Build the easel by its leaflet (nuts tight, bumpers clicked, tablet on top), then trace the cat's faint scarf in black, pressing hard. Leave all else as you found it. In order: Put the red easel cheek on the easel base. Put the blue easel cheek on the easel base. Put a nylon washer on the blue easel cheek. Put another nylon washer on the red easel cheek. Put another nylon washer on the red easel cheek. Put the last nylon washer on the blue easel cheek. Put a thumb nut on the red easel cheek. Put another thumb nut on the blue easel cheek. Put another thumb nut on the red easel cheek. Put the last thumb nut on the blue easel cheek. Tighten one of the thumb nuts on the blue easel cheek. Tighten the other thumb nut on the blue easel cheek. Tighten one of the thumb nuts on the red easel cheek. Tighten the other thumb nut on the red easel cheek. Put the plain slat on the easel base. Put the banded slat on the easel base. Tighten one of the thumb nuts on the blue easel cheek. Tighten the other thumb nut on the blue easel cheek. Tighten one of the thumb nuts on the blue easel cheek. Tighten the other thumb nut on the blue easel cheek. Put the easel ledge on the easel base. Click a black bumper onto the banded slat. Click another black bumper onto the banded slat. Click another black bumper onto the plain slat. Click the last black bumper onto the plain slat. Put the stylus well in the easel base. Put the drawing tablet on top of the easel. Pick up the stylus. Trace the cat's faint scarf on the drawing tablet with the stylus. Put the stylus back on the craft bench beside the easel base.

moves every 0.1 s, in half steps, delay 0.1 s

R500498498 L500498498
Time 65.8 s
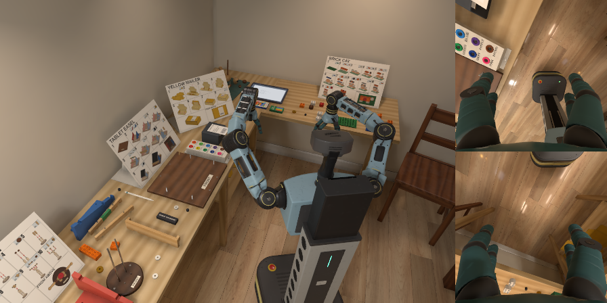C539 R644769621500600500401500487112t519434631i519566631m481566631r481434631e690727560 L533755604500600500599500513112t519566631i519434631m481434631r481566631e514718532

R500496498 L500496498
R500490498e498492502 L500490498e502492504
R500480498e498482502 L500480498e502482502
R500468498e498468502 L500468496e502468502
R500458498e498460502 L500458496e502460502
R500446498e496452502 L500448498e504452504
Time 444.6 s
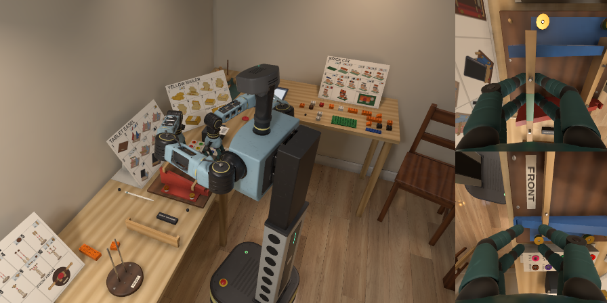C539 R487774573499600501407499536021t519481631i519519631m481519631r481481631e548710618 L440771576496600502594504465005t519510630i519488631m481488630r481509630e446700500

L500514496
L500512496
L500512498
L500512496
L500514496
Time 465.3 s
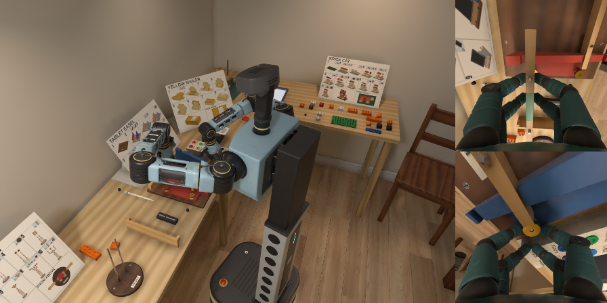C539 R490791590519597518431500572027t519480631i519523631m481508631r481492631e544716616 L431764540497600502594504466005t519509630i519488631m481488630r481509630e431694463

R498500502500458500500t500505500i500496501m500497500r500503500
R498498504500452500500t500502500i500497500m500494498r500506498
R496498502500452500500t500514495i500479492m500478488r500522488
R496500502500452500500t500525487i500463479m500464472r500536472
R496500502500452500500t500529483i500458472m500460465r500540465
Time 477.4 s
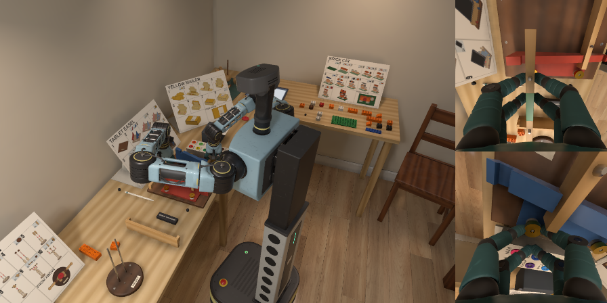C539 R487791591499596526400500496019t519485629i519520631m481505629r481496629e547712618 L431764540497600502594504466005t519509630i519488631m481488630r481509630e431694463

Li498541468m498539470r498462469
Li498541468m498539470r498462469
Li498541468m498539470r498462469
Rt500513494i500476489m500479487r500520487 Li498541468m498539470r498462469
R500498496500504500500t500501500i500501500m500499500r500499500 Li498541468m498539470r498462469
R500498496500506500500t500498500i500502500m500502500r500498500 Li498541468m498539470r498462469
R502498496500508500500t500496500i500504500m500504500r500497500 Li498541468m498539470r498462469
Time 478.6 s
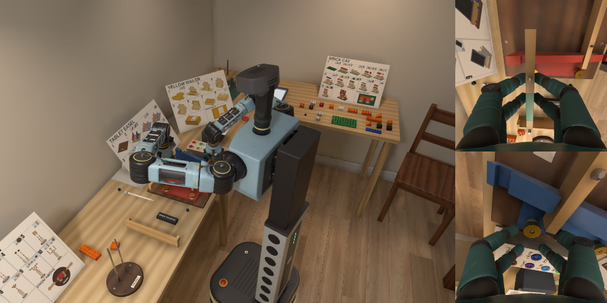C539 R487791591500597526400500500037t518474630i519527631m481522631r481478631e547712617 L431764540497600502594504466005t519509630i519488631m481488630r481509630e431694463

R506498499500538500500m500502500 Li498541468m498539470r498462469
R508498497500556500500i500499500 Li498541468m498539470r498462469
R510500497500568500500r500499500 Li498541468m498539470r498462469
R511500495500570500500e487510493 Li498541468m498539470r498462469
R511498495500570500500e490508495 Li498541468m498539470r498462469
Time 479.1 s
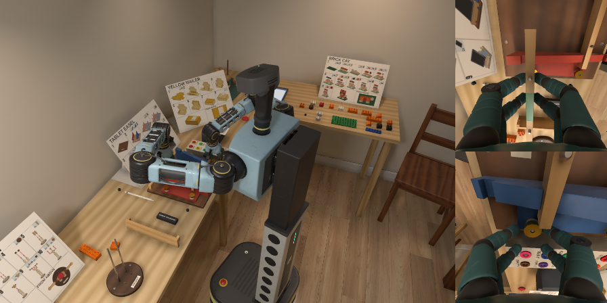C539 R489791591509597525405500532033t519476631i519525631m481524631r481476631e545714617 L431764540497600502594504466005t520509630i519488631m481488630r481509630e431694463

R509498495500570500500e490508495 Li498541468m498539470r498462469
R509498493500572500500e494512495 Li498541468m498539470r498462469
R507500495500558500500 Li498541468m498539470r498462469
R504500496502536500500 Li498541468m498539470r498462469
Li498541468m498539470r498462469
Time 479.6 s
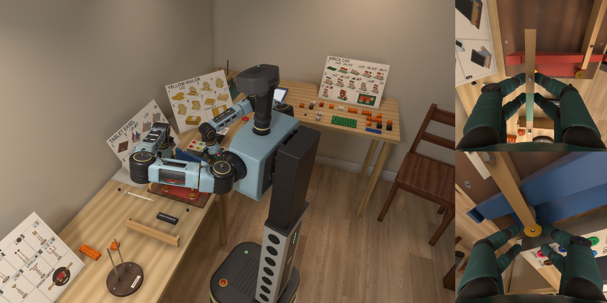C539 R490791590519597517432500573033t519476631i519525631m481524631r481476631e544716616 L431764540497600502594504466005t520509630i519488631m481488630r481509630e431695463

Li498541468m498539470r498462469
Li498541468m498539470r498462469
Rm500501501 Li498541468m498539470r498462469
Rt500505500i500496500m500496501r500505500 Li498541468m498539470r498462469
Li498541468m498539470r498462469
R502500498498498500500t500505500i500496500m500495500r500505500 Li498541468m498539470r498462469
Rt500505500i500501500m500494500r500505500 Li498541468m498539470r498462469
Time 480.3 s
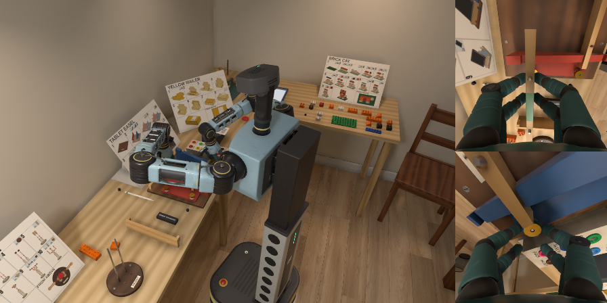C539 R490791589520596518434500575026t519480631i519522631m481522631r481479631e544716616 L431764540497600502594504466005t520509630i519488631m481488630r481509630e431695463

R502500498500496500500t500505500i500501500m500494500r500505500 Li498541468m498539470r498462469
Rt500501500m500494500r500505500 Li498541468m498539470r498462469
R502498500500496500500m500494500r500505500 Li498541468m498539470r498462469
Rm500494500r500505500 Li498541468m498539470r498462469
Rm500494500r500505500 Li498541468m498539470r498462469
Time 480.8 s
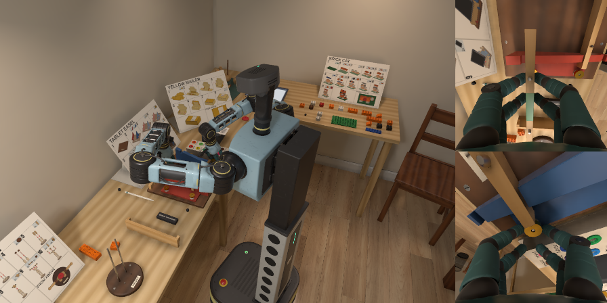C539 R491791589519596518433500574025t519482631i519524631m481515631r481485631e544716616 L431764540497600502594504466005t520509630i519488631m481488630r481509630e431695463

R502500498500498500500m500494500r500505500 Li498541468m498539470r498462469
R502500498500496500500m500494500r500505500 Li498541468m498539470r498462469
Rm500495500r500505500 Li498541468m498539470r498462469
R500498498500494500500t500501500m500498500r500503500 Li498541468m498539470r498462469
R500498500500482500500t500512495i500482494m500483491r500516491 Li498541468m498539470r498462469
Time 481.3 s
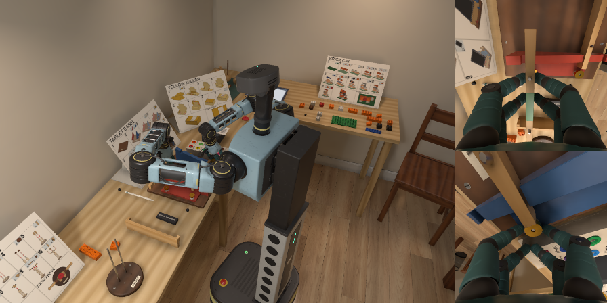C539 R491791589519597518431500572026t519482631i519524631m481507632r481492631e544716616 L431764540497600502594504466005t520509630i519488631m481488630r481509630e431695463

R498498502500468500500t500523489i500466484m500470478r500530479 Li498541468m498539470r498462469
R498500502500458502500i500466484m500470478r500530479 Li498541468m498539470r498462469
R496498502500452502500t500522489i500465482m500469476r500530478 Li498541468m498539470r498462469
R494498499500452500500t500524487i500462478m500466473r500533474 Li498541468m498539470r498462469
R494498499500450500500t500526485i500458474m500463468r500536469 Li498541468m498539470r498462469
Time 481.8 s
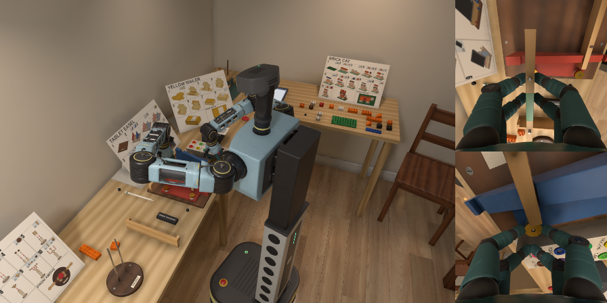C539 R490792590514597522415500553020t519486630i519522631m481504630r481495630e545715616 L431763540497600502594504466005t520509630i519488631m481488630r481509630e431695463

R494498497500450500500t500527485i500457473m500463467r500537468e498486502 Li498541468m498539470r498462469
R492498497500450500500 Li498541468m498539470r498462469
R492498495500452500500 Li498541468m498539470r498462469
R492498495500452500500 Li498541468m498539470r498462469
R493498493498452500500 Li498541468m498539470r498462469
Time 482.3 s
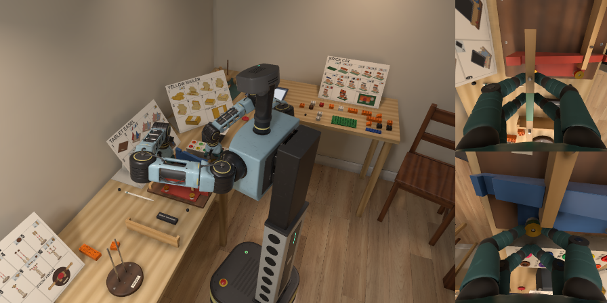C539 R489792591505596526402500520019t518486630i519521631m481504630r481495630e546713617 L431763540497600502594504466005t520509630i519488631m481488630r481509630e431694463

R495498493498452500500 Li498541468m498539470r498462469
R495498493498466500500 Li498541468m498539470r498462469
Li498541468m498539470r498462469
R499498492500494500500 Li498541468m498539470r498462469
Li499541468m498539470r498462469
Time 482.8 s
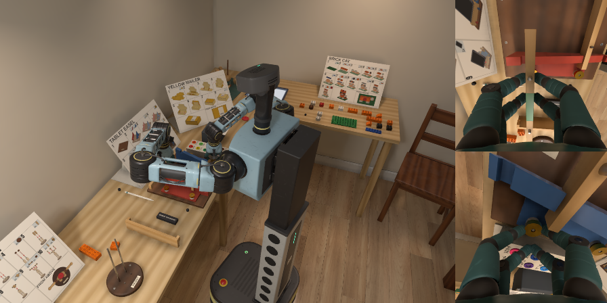C539 R487792592499597526400500495019t518486630i519521630m481504630r481495630e547712618 L431764540497600502594504466005t520509630i519488631m481488630r481509630e431694463

Li499541468m498539470r498462469
Li499541468m498539470r498462469
Li499541468m498539470r498462469
Li499541468m498539470r499462469
Li499541468m498539470r499462469
R500498496500500500500 Li499541468m498539470r499462469
Li499541468m498539470r499462469
Li499541468m498539470r499462469
Li499541468m498539470r499462469
R500498498 Li499541468m498539470r499462469
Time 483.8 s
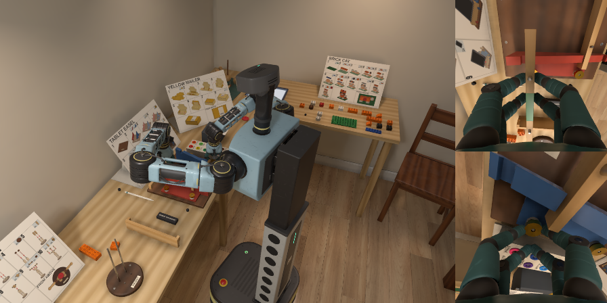C539 R487792592498597526400500494019t518486630i519521630m481504630r481495630e548712618 L431764540497600502594504466005t520509630i519488631m481488630r481509630e431694463

Li499541468m498539470r499462469
Rm500464467r500536468 Li499541468m498539470r499462469
Ri500458472r500535468 Li499541468m498539470r499462469
Rm500465467 Li499541468m498539470r499462469
Rr500534469 Li499541468m498539470r499462469
Rm500466468r500533470 Li499541468m498539470r499462469
Rm500467469r500532470 Li499541468m499539470r499462469
Rm500468469r500531470 Li499541468m499539470r499462469
Rt500515493i500474488m500483486r500517486 Li499541468m499539470r499462469
R501498492500502500500t500501499i500497499m500504500r500496500 Li499541468m499539470r499462469
R501498490500504500500t500498500i500502500m500509502r500491502 Li499541468m499539470r499462469
R501498490500506500500t500497500i500504500m500511502r500489502 Li499541468m499539470r499462469
R503498494500506500500t500493500i500508500m500517502r500483502 Li499541468m499539470r499462469
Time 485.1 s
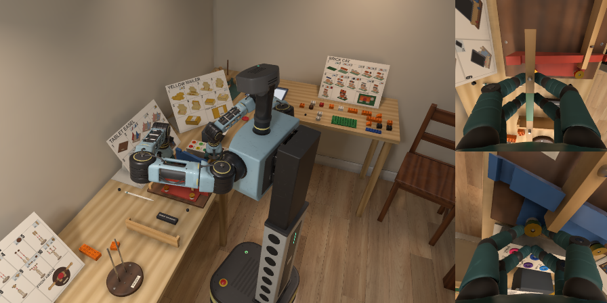C539 R487791591499597526400500496025t518483630i519523631m481509628r481490628e547712618 L431764540497600502594504466005t520509630i519488631m481488630r481509630e431694463

R502498498500506500500t500491501i500508500m500516502r500485502 Li499541468m499539470r499462469
R502500500500506500500t500494501i500503501r500489502 Li499541468m499539470r499462469
R502500500500508500500t500498501i500497501 Li499541468m499539470r499462469
R504500498500516500500i500495500r500498501 Li499541468m499539470r499462469
R506498499500536500500i500496500r500500501 Li499541468m499539470r499462469
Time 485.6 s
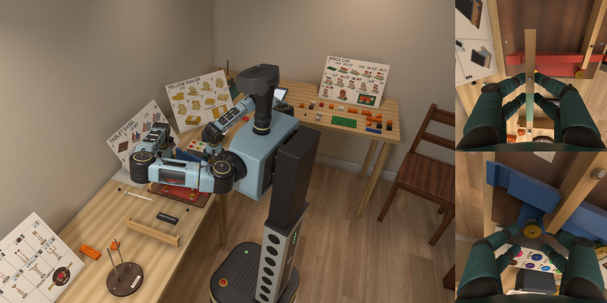C539 R487791591500597526400500501037t518475631i519528631m481526631r481474630e547713617 L431764540497600502594504466005t520509630i519488631m481488630r481509630e431694463

R508498497500554500500m500500501 Li499541468m499539470r499462469
R510500497500566500500 Li499541468m499539470r499462469
R511500495500570500500m500499500r500501500 Li499541468m499539470r499462469
R511500495500572500500 Li499541468m499539470r499462469
R509498495502572500500e490508495 Li499541468m499539470r499462469
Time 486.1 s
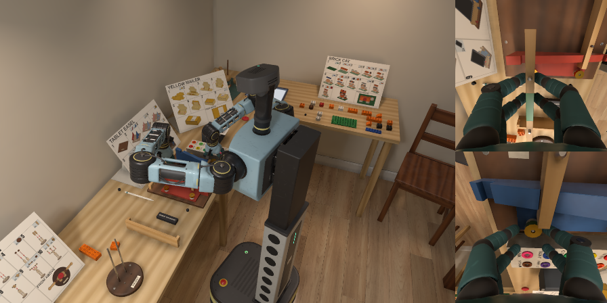C539 R489792590511597523409500541034t518475631i519525631m481526631r481474631e545716616 L431764540497600502594504466005t520509630i519488631m481488630r481509630e431694463

R509498493500570500500m500499500e490506495 Li499541468m499539470r499462469
R507498495502560500500r500501500 Li499541468m499539470r499462469
R504500496500538500500m500498500 Li499541468m499539470r499462469
Rm500499500 Li499541468m499539470r499462469
Rm500499500 Li499541468m499539470r499462469
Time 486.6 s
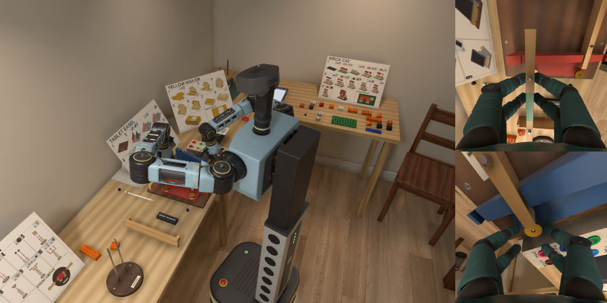C539 R491791589520596518433500574034t518475631i519525631m481525631r481475631e544717616 L431764540497600502594504466005t520509630i519488631m481488630r481509630e431694463

Li499541468m499539470r499462469
Li499541468m499539470r499462469
Rt500505500i500495500m500495500r500505500 Li499541468m499539470r499462469
Li499541468m499539470r499462469
R502500498500498500500t500505500i500495500r500505500 Li499541468m499539470r499462469
Rt500505500i500501500m500495500r500505500 Li499541468m499539470r499462469
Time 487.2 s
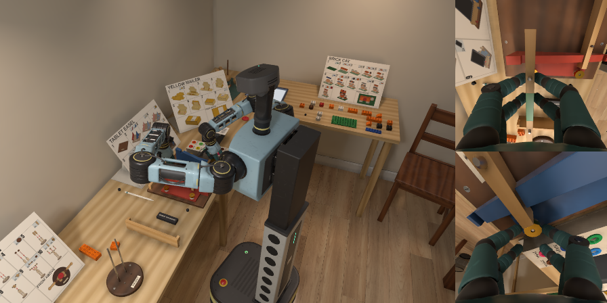C539 R491791589520596517434500575027t518479631i519523631m481521631r481479631e544717615 L431764540497600502594504466005t520509630i519488631m481488630r481509630e431695463

R502500498500496500500t500505500i500501500r500505500 Li499541468m499539470r499462469
Rt500505500m500496500r500505500 Li499541468m499539470r499462469
Rm500496500r500505500 Li499541468m499539470r499462469
R502498500500498500500t500500499m500496500r500505500 Li499541468m499539470r499462469
R502498500500496500500m500496500r500505500 Li499541468m499539470r499462469
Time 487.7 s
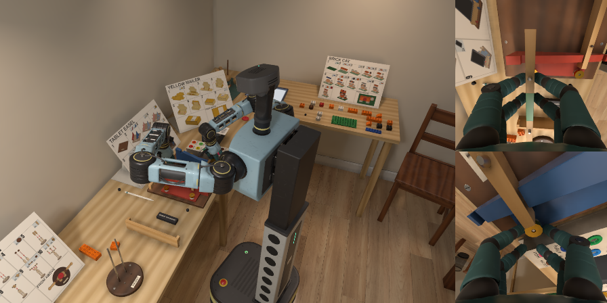C539 R491791589520596518433500574024t518484631i519524632m481515631r481487631e544717616 L431763540497600502594504466005t520509630i519488631m481488630r481509630e431694463

Rm500496500r500505500 Li499541468m499539470r499462469
Rm500496500r500505500 Li499541468m499539470r499462469
R500500498500498500500t500499500m500496500r500505500 Li499541468m499539470r499462469
R500500498500496500500m500496500r500505500 Li499541468m499539470r499462469
R500500500500482500500m500496500 Li499541468m499539470r499462469
